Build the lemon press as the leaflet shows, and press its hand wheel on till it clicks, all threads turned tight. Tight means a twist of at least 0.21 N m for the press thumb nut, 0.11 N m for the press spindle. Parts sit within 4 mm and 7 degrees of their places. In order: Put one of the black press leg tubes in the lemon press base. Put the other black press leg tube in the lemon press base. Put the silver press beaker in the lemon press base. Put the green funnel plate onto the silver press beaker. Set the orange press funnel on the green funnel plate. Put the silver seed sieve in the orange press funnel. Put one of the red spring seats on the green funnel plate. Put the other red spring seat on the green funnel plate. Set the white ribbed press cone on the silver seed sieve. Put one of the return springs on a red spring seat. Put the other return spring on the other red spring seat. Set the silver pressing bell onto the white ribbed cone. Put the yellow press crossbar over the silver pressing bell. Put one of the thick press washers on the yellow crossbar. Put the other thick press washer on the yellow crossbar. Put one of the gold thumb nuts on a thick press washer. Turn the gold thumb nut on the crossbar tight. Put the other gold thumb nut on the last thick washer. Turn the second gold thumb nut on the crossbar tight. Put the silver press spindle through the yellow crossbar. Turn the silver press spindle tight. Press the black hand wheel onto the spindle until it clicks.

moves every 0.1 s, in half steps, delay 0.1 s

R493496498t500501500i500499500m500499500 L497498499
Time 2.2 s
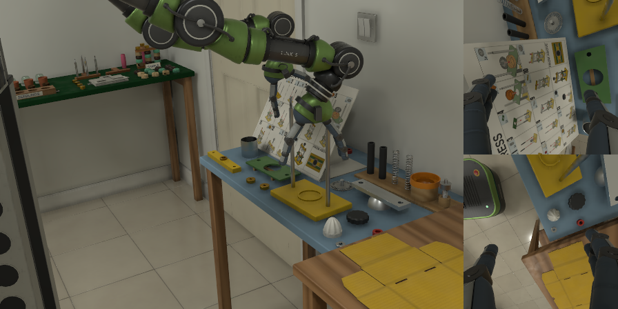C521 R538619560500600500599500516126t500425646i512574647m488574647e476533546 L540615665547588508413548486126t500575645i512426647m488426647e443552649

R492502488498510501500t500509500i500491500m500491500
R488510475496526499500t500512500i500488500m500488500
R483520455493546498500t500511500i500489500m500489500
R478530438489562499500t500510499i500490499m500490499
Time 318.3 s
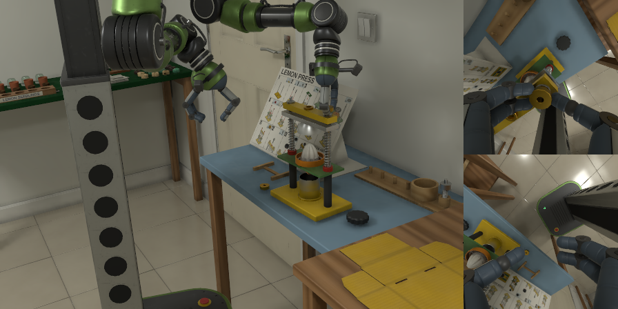C521 R478605595500600500402500521042t500470630i512529631m488529631e448537515 L552603593505599516471517406021t500520629i512483630m488484630e483537649

L497496503499652503500
L497496503499652503500
L497496503501652502500
L497496503501652502500
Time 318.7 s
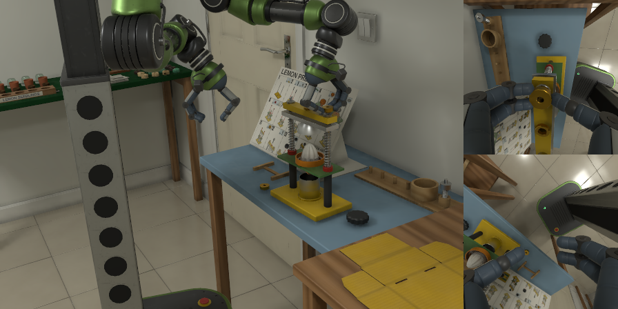C521 R478605595500600500402500521042t500470630i512529631m488529631e448537515 L553603593516599505407516468020t500520629i512483630m488484630e489530644

L497496503501652502500
L497496505501652502500
L497496505503654501500
L497496505502654499500
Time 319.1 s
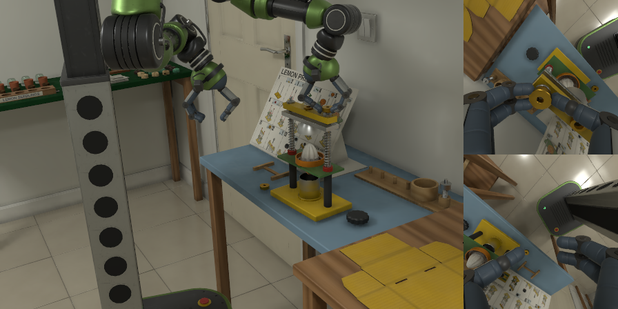C521 R478605595500600500402500521042t500470630i512529631m488529631e448537515 L552603592515599493409516539020t500520629i512483630m488484630e493523639

L497496505502652499500
L497498505502652499500
L497498503502652499500
L497498503501652497500
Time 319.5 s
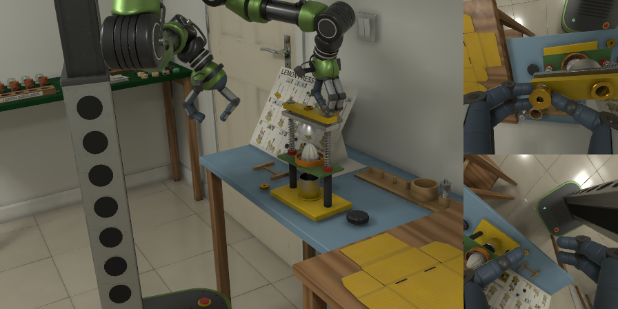C521 R478605595500600500402500521042t500470630i512529631m488529631e448537515 L552603592505599484469516594020t500520629i512483630m488484630e489525637

L499496503501652497500
L499496503501652497500t500492497
L499498503501652497500
L499498503501652497500
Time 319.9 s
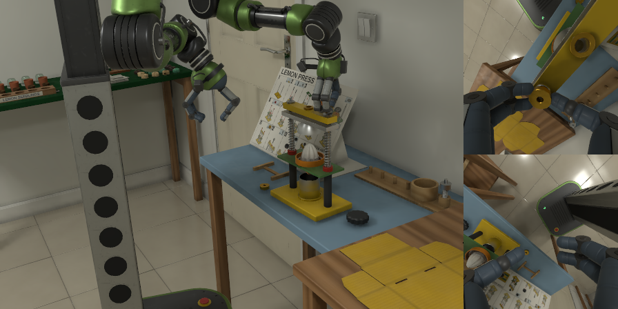C521 R478605595500600500402500521042t500470630i512529631m488529631e448537515 L552603592492599486549516586020t500520629i512483630m488484630e482533640

L497498503501652497500
L497498503499652498500
L499498503499648498500
L499498503499628498500
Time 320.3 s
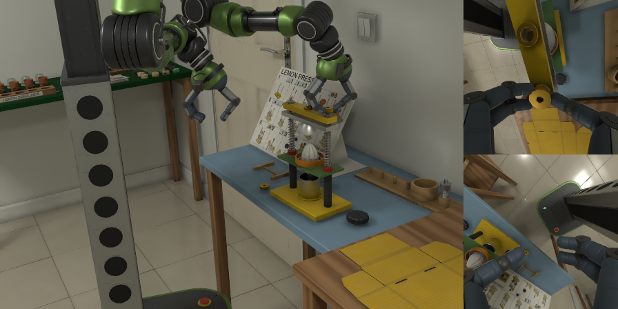C521 R478605595500600500402500521042t500470630i512529631m488529631e448537515 L552603593484599498598516510020t500520629i512483630m488484630e477539646

L499498503499600498500
L499496503499562498500
L499498503499532498500
hold
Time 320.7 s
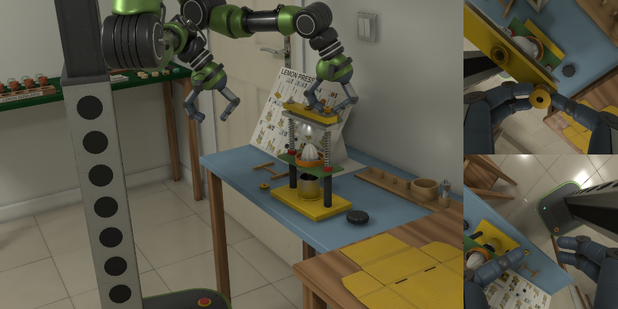C521 R478605595500600500402500521042t500470630i512529631m488529631e448537515 L552603593486599507590516459020t500520629i512483630m488483630e475542649

hold
Lt500493497i500507496
hold
Lt500496499i500503498m500503499
L497496503500496500500t500499500i500500501m500501500
L497498503500484500500t500501500i500498500m500499500
